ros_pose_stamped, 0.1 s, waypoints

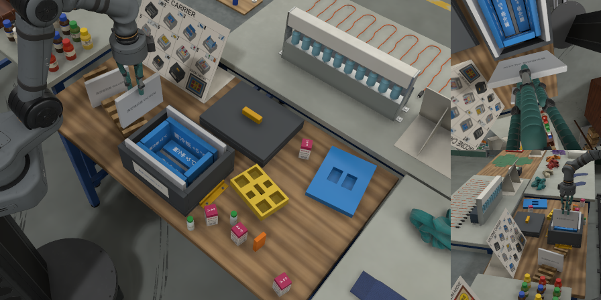R 466 203 290, -1 0 -100, -55 -83 0, 24. Base. Camera 376 -831 1345, 21 55 -81, 94 -33 2
pose: {position: {x: 0.4662, y: 0.2033, z: 0.2902}, orientation: {x: -0.957, y: 0.290, z: 0.003, w: 0.000}}
gripper: {position: 0.0241}
base: {forward: 0.0000, left: 0.0000, turn_left: 0.000}

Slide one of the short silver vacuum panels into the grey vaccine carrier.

pose: {position: {x: 0.4769, y: 0.1750, z: 0.2910}, orientation: {x: -0.965, y: 0.261, z: 0.003, w: 0.000}}
gripper: {position: 0.0194}
base: {forward: 0.0001, left: -0.0002, turn_left: 0.000}
